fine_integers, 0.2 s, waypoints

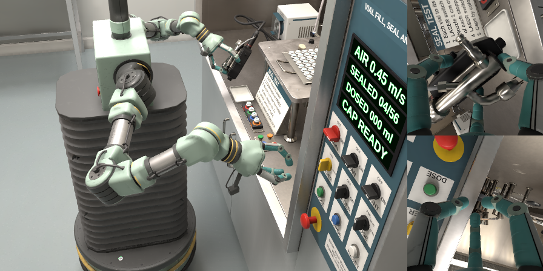R 375 -638 280, 87 -7 -48, 11 99 6, 24, tips 0 -20 146, 17 10 146, -18 10 147. L 467 171 131, 66 -45 -60, -71 -13 -69, 72, tips 0 46 146, 38 -24 146, -39 -14 146. Base. Camera -28 -1459 1093, 18 76 -62, 98 -22 1
37520,-63767,27986,1510,20666,-46,2427,0,-2005,14632,1715,1025,14616,-1760,1026,14679,46656,17132,13083,-18084,19315,-12869,7227,0,4606,14649,3755,-2413,14600,-3920,-1425,14614,0,0,0

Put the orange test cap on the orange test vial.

38370,-60777,25144,2176,22445,-5,2453,0,-2028,14631,1729,1023,14612,-1742,1010,14683,47336,19037,13220,-20103,18393,-11838,5731,-200,4002,14546,516,-952,13499,-114,-1757,13465,-3,-10,-3
